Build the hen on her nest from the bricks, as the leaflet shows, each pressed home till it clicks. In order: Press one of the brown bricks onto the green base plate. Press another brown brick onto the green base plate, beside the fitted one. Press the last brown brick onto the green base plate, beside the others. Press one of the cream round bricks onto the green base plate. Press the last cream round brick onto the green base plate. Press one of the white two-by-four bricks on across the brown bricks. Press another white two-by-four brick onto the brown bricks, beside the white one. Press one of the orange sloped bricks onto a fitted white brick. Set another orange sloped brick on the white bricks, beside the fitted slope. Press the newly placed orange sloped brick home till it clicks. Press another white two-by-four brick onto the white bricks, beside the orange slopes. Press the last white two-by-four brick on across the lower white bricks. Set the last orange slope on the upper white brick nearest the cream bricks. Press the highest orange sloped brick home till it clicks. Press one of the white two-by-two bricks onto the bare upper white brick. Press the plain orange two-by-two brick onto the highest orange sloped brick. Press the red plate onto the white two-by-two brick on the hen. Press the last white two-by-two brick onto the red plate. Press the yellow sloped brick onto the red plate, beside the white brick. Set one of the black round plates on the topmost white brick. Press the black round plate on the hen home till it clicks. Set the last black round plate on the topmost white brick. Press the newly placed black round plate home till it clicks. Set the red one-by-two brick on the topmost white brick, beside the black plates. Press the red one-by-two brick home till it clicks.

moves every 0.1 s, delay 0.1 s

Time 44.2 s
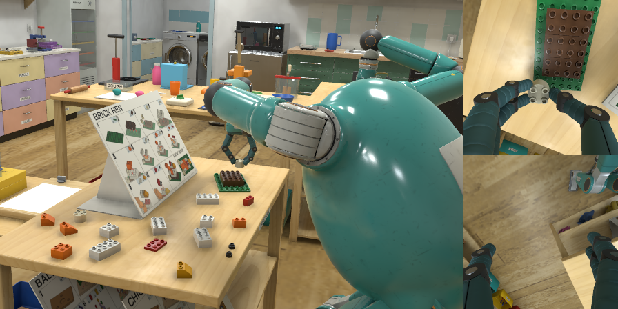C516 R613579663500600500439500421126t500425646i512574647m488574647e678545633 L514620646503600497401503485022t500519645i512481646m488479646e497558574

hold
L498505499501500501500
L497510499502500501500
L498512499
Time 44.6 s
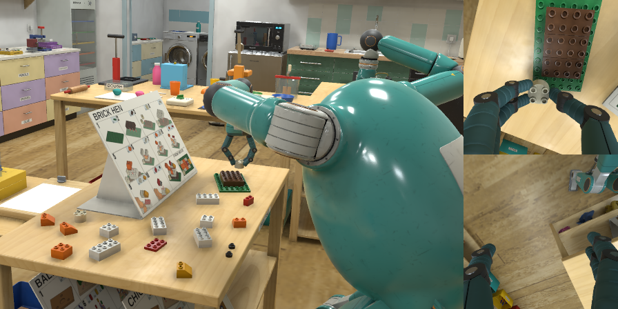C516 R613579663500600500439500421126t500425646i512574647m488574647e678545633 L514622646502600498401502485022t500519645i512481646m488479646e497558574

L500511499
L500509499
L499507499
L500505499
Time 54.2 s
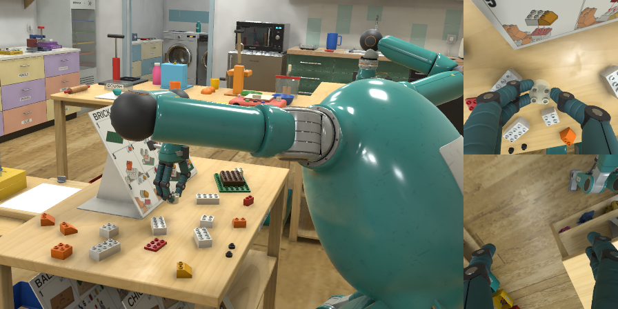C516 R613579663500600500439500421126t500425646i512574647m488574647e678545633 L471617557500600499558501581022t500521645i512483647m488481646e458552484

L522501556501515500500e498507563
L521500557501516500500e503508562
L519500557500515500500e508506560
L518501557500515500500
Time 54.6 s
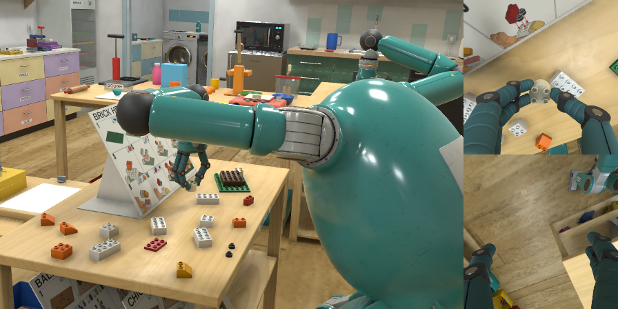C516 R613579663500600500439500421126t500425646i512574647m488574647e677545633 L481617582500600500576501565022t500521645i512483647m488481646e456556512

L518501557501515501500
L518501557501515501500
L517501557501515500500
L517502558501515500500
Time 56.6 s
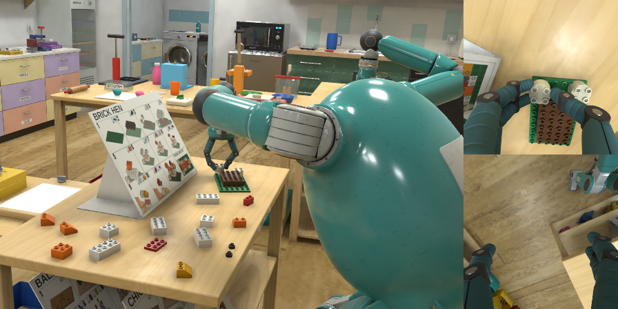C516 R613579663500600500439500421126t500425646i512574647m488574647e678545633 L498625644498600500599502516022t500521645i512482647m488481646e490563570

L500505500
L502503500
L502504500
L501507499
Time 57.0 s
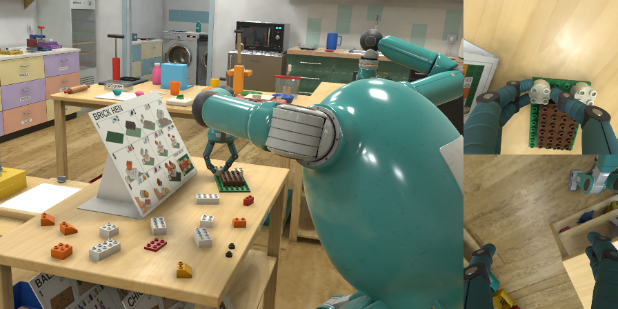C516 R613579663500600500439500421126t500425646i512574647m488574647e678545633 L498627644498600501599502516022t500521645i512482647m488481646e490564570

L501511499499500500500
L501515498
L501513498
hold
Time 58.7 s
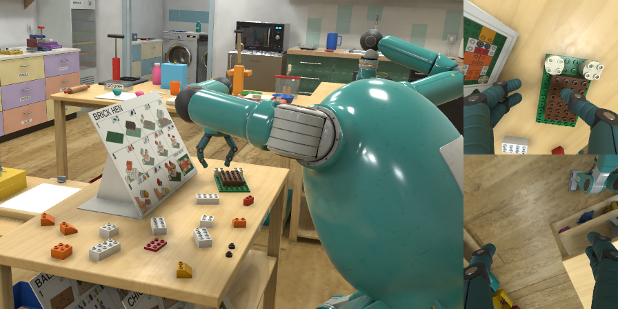C516 R613579663500600500439500421126t500425646i512574647m488574647e678545633 L494619632498600499597502524062t500541646i512461647m488462647e480559562

L480497443500476499500m500493499
L480498443499474499500
L480499443499473499500
L480500444500473499500e477494444
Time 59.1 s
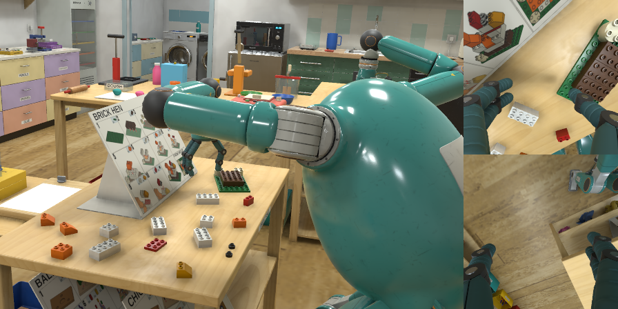C516 R613579663500600500439500421126t500425646i512574647m488574647e678545633 L486617607499600500583501556079t500549645i512452647m488452647e464558539

L480500443500472499500
L481500443499473499500
L480500443499473499500
L480501443500473500500
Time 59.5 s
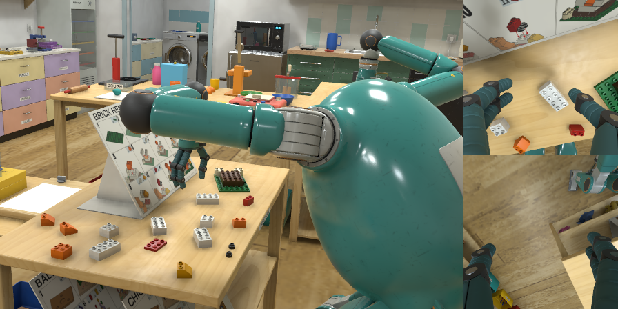C516 R613579663500600500439500421126t500425646i512574647m488574647e678545633 L478617582500600500553500585080t500549645i512452647m488452646e456556514

L480501444500473500500
L480501445500474499500e508489440
L481502446499474499500e512487442
L482503448499474500500e516487446
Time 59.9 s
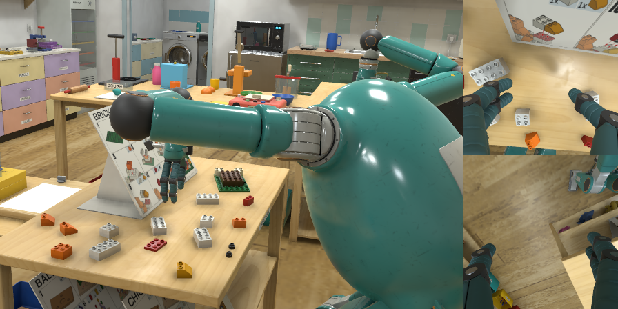C516 R613579663500600500439500421126t500425646i512574647m488574647e678545633 L470617558500600501516499599080t500549645i512452647m488452646e457552487

L484504455500476500500e518488454
L487504464500480500500
L491505475500485500500
L495506486500491500500
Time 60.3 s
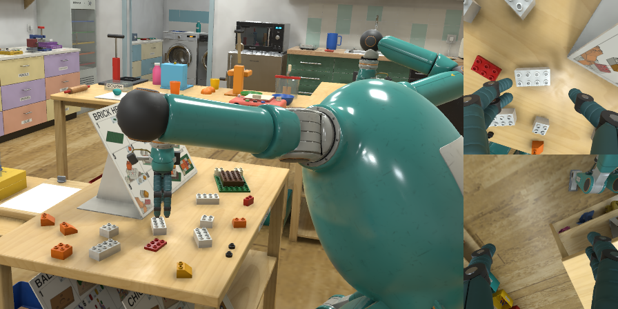C516 R614579663500600500439500421126t500425646i512574647m488574647e678545633 L464619540500600501482499598080t500549645i512452647m488452646e465547467

L498504494
L499501498499499500500
hold
hold
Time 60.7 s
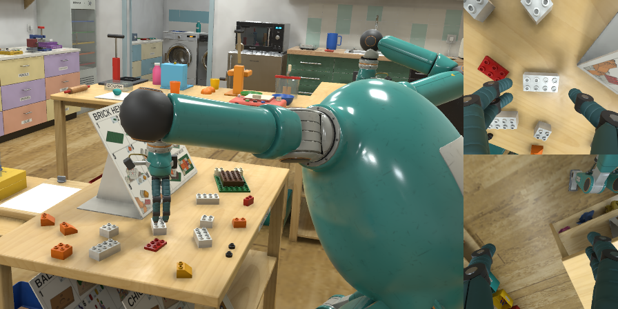C516 R613579663500600500439500421126t500425646i512574647m488574647e678545633 L463620537500600500476500597080t500549645i512452647m488452646e467547464

L500507501
L500514501t500498500m500501500
L500517500t500499500i500501500m500502500
L501517500t500495500i500504500m500504500
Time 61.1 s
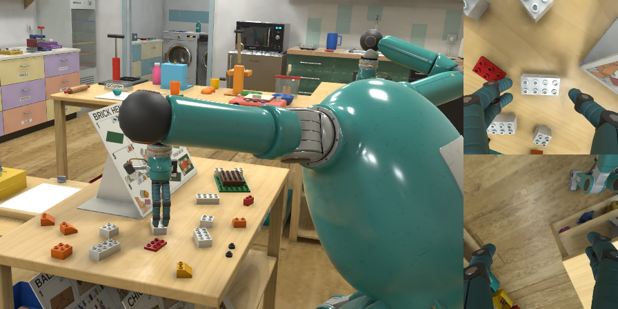C516 R613579663500600500439500421126t500425646i512574647m488574647e678545633 L463624537500600500477500597079t500548645i512452647m488452646e466548464

L500514500m500505500
L500508500i500504500
L500504500t500499500i500501500
Lt500493500i500507500m500507500
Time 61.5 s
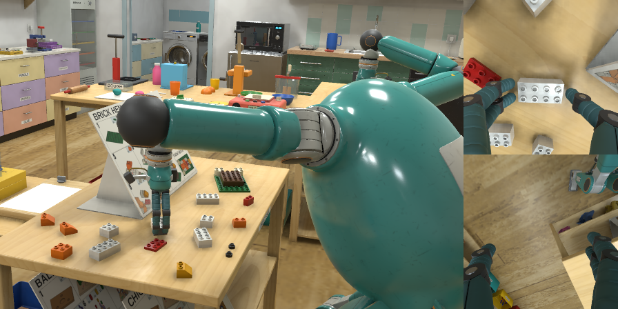C516 R613579663500600500439500421126t500425646i512574647m488574647e678545633 L463629537500600500477500597071t500544645i512456647m488456646e465550465

L500500500t500498500i500502500m500502500
Lt500493500i500506500m500506500
Li500505500m500505500
Lt500495500
Lt500495499i500504499
Lt500485497i500510498m500510498
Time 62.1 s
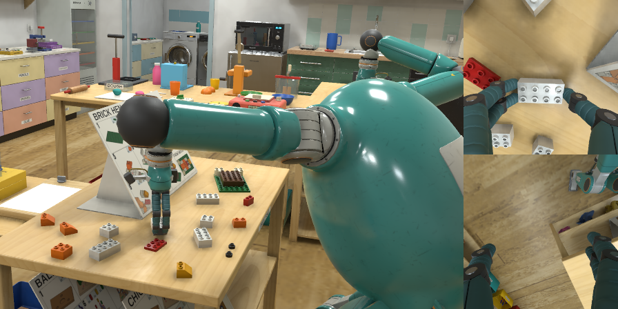C516 R613579663500600500439500421126t500425646i512574647m488574647e678545633 L463629537500600500477500597060t500539646i512461647m488462647e465550465

Lt500476494i500517497m500518497
Lt500475494i500519497m500519497
Lt500474493i500520496m500520496
Lt500475494
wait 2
L501489502
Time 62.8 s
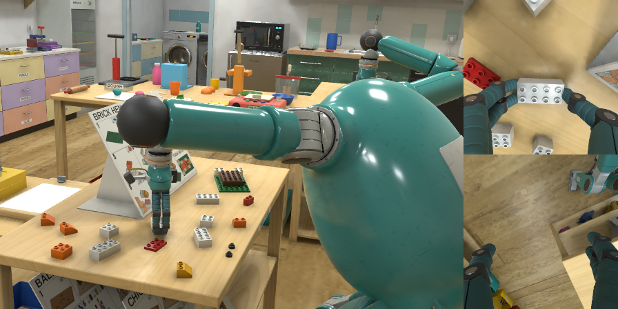C516 R613579663500600500439500421126t500425646i512574647m488574647e678545633 L463629537500600500477500597057t500537645i512462646m488462646e465550465

L504478508
L513475524
L523480540500501500500e483505538
L528487551500502500500e480508553
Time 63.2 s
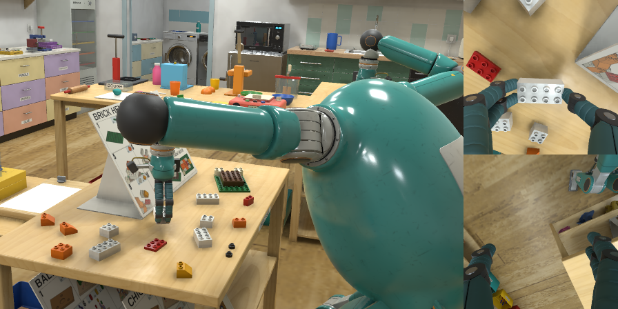C516 R614579663500600500439500421126t500425646i512574647m488574647e678545633 L466622542500600500476500597057t500537645i512462646m488462646e464549468

L530493554e482509562
L530496554500502499500e488510564
L530496555500502499500e493509564
L530497554500502500500e500506566
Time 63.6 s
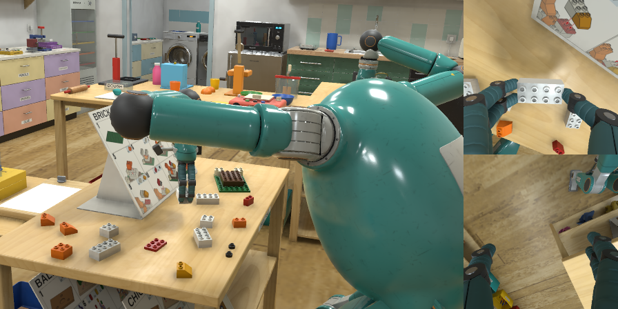C516 R613579663500600500439500421126t500425646i512574647m488574647e678545633 L478618565500600500479500598057t500537645i512462646m488462646e456553494

L531499553500502500500
L530499554501502500500
L530500554500502500500
L530500554500502500500
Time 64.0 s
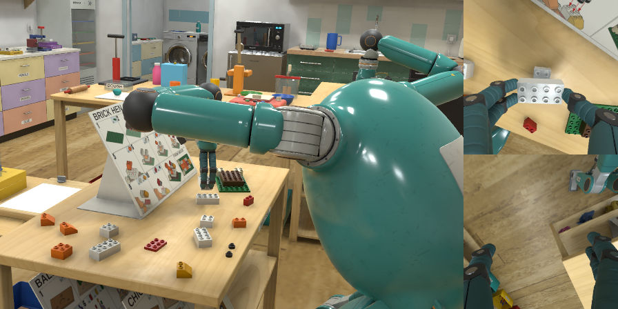C516 R613579663500600500439500421126t500425646i512574647m488574647e678545633 L491617589500600499482501598057t500537645i512462646m488462646e457556522

L530500554501502500500
L529501552501502500500
L528501551501502500500
L524503544501502500500
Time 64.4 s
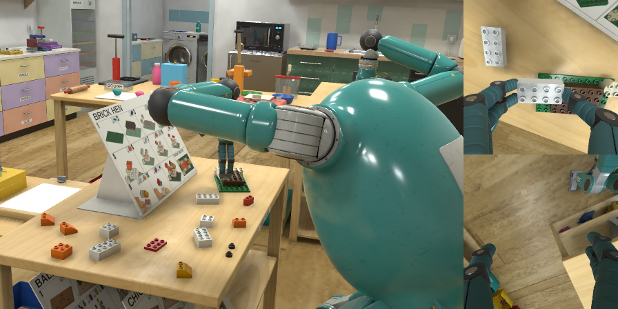C516 R613579663500600500439500421126t500425646i512574647m488574647e678545633 L503617612500600499485501599057t500537645i512462646m488462646e468558547

L520504536501502500500
L513506524
L507506514501501500500
L502504506
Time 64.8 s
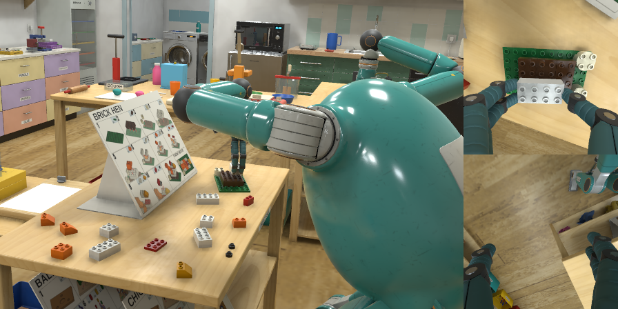C516 R614579663500600500439500421126t500425646i512574647m488574647e678545633 L512619628501600499487501599057t500537645i512462646m488462646e479559561

hold
L500500500
hold
L500501500
L500504500
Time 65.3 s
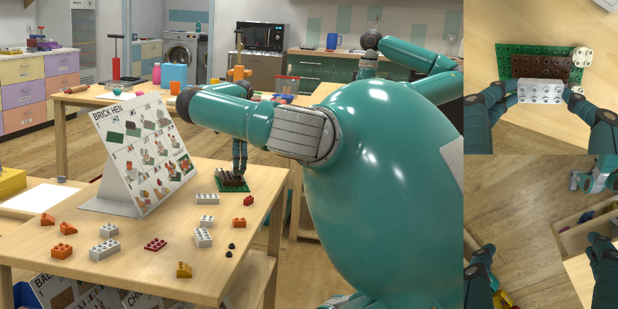C516 R613579663500600500439500421126t500425646i512574647m488574647e678545633 L512620630500600500488500599057t500537645i512462646m488462646e480560562

L501507500
L500506500
L499503500
hold
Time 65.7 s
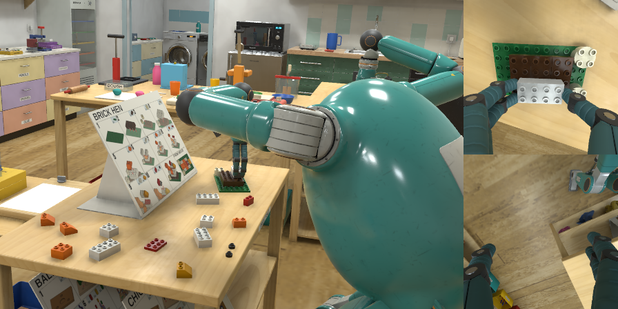C516 R613579663500600500439500421126t500425646i512574647m488574647e678545633 L512622630500600500488500599057t500537645i512462646m488462646e480561562

L499502499
L500505499
L501509499
L501514498498500500500
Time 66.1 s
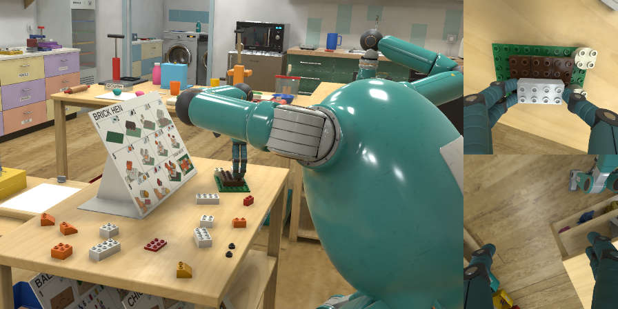C516 R614579663500600500439500421126t500425646i512574647m488574647e678545633 L512622630501600500488500599057t500537645i512462646m488462646e480561562

L501519497
L501519497
hold
hold
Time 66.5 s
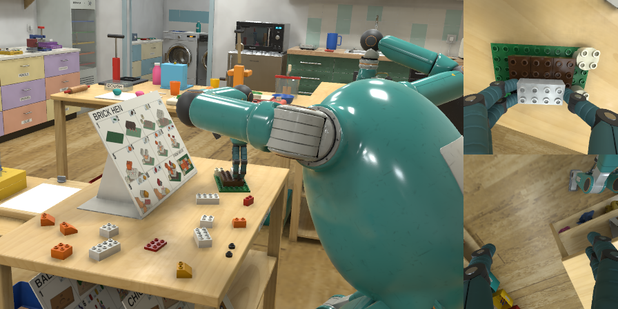C516 R614579663500600500439500421126t500425646i512574647m488574647e678545633 L512624630500600500488500599057t500538645i512463646m488463645e480562562

L501508499t500487498i500510499m500510499
L500501500t500499500i500500501m500500501
L500500500t500501500i500499500m500499500
Lt500502500i500498500m500498500
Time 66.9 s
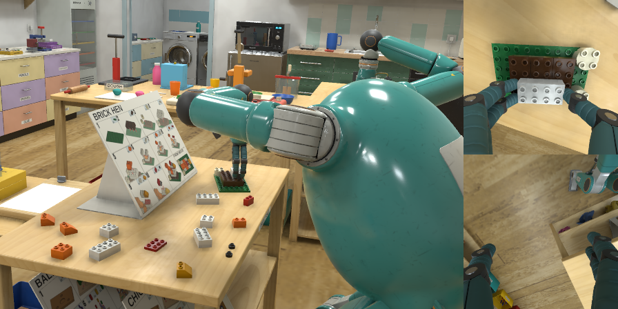C516 R613579663500600500439500421126t500425646i512574647m488574647e678545633 L512623630501600499488501599060t500539645i512461646m488462646e481562562

L501500500t500503500i500497500m500497500
L500497500t500506500i500495500m500495500
L500489500
L499481497500502500500
L492478484500508500500t500505500i500495500m500495500
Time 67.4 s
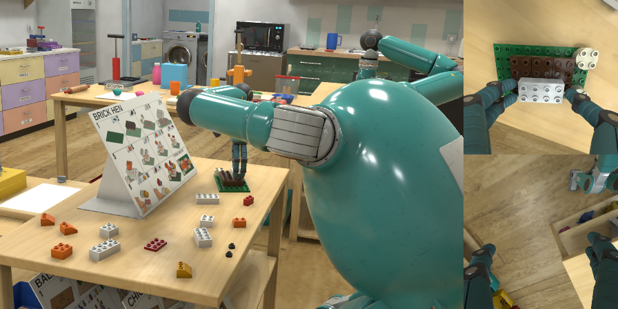C516 R613579663500600500439500421126t500425646i512574647m488574647e678545633 L512622630501600498488502599070t500544645i512457646m488457646e481561563

L484479470500517500500e476484475
L479485459500529500500e470490466
L477493454500538500500e469496460
L476499452500542500500
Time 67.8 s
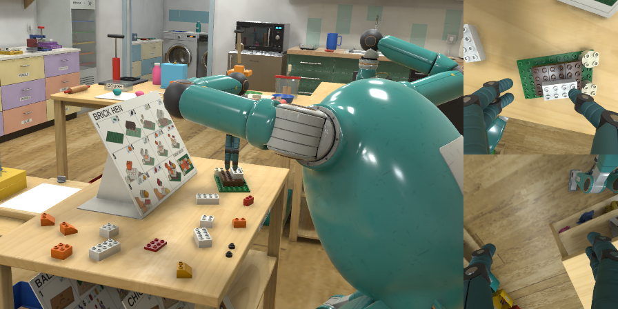C516 R613579663500600500439500421126t500425646i512574647m488574647e678545633 L507613618500600499514501599079t500549645i512453646m488453646e472555553

L476500453500543500500t500500501
L477504454499543500500
L479506458499543500500
L483510467499543500500
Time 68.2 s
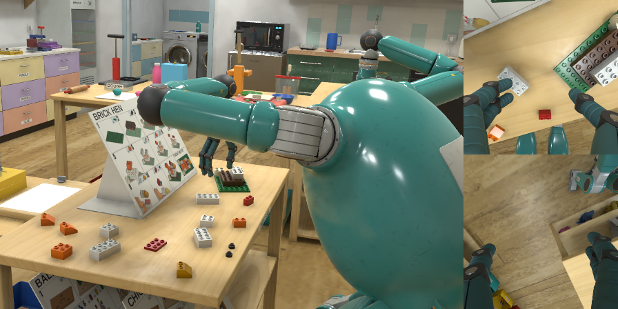C516 R613579663500600500439500421126t500425646i512574647m488574647e678545633 L497613597499600500570501572079t500549646i512452646m488453646e461556532

L488514477500540500500
L493515487500532499500
L497512494499522499500
L499506499499511500500
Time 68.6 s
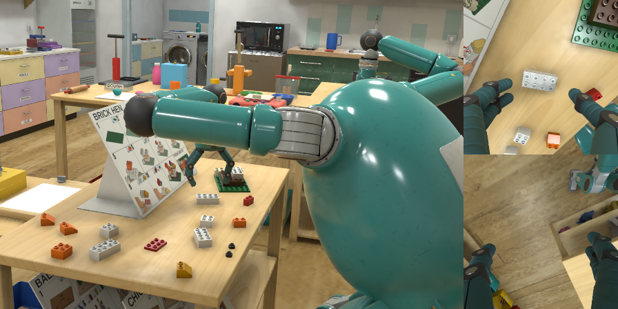C516 R613579663500600500439500421126t500425646i512574647m488574647e678545633 L492618586500600500598500522079t500549646i512452646m488453646e457559520

hold
L500501500
L500501500500500500500
hold
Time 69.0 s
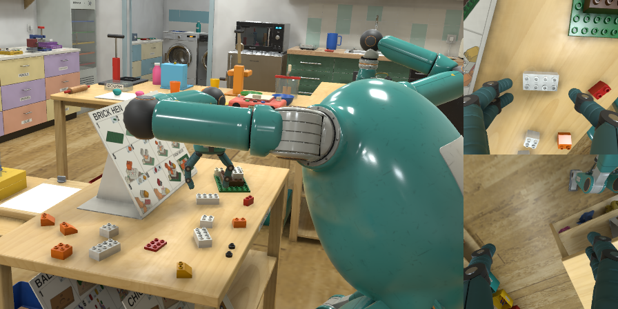C516 R613579663500600500439500421126t500425646i512574647m488574647e678545633 L491620586500600500599500512079t500549646i512452646m488453646e457560520

L500501500
L500506500
L500513500i500501501m500501501e500503500
L500517501t500499500
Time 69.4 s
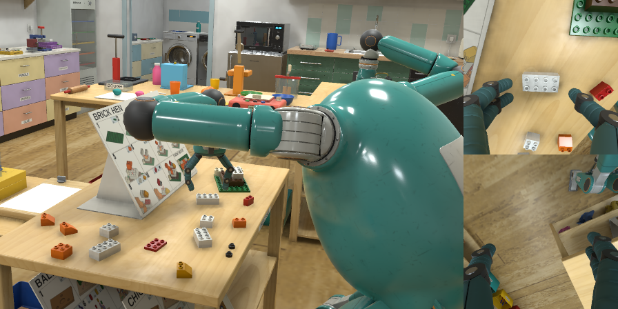C516 R613579663500600500439500421126t500425646i512574647m488574647e678545633 L491622586500600500599500512079t500549646i512452646m488453646e457561520

L500517501t500496499i500505500m500505500
L500514500t500495500
L500508500t500496500
L500504500t500499500
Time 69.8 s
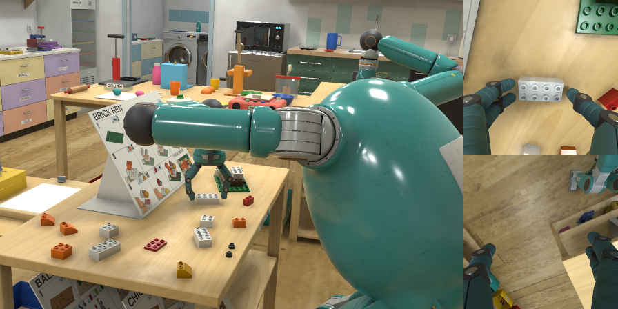C516 R613579663500600500439500421126t500425646i512574647m488574647e678545633 L491628586500600500599500512071t500545646i512456646m488457646e457564520

Lt500494500i500506500m500506500
Lt500498500i500502500m500502500
Lt500493500i500506500m500506500
Li500505500m500505500
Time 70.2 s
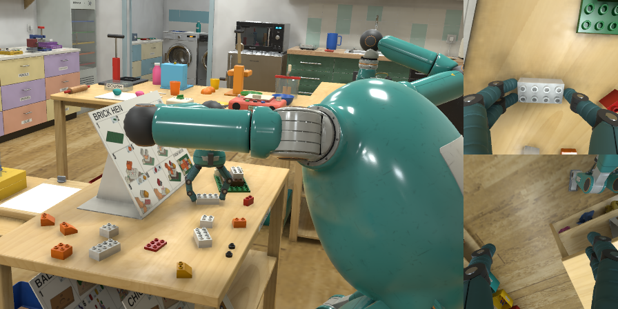C516 R613579663500600500439500421126t500425646i512574647m488574647e678545633 L491629586500600500599500512063t500541646i512460646m488460646e457564520

Lt500495500i500505500
Lt500495499
Lt500485497i500510499m500510499
Lt500476494i500517497m500517497
Lt500475494i500519497m500519497
